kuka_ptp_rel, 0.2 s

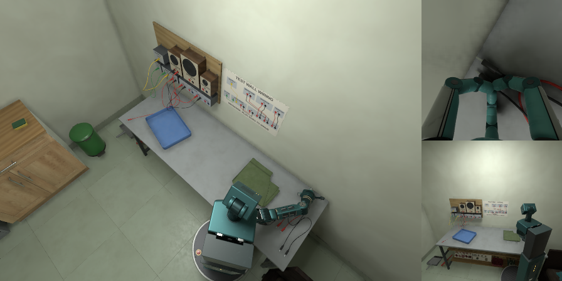R joints 66 33 64 57 -48 119, 443 -517 7, 48 -23 -85, -77 36 -53, 1, tips 0 -5 133, 9 5 137, -9 5 137. Torso joints 555. Base. Camera -215 44 1620, 50 12 -86, 23 -97 0

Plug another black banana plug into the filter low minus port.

PTP_REL {A1 0.06, A2 0.08, A3 -0.50, A4 0.34, A5 0.17, A6 -0.50}
GRIP(11.3)
SET_thumb({thumb_x 0.0, thumb_y 0.3, thumb_z 1.6})
SET_index({index_x -0.3, index_y 0.2, index_z 1.1})
SET_middle({middle_x 0.1, middle_y -0.7, middle_z 1.1})
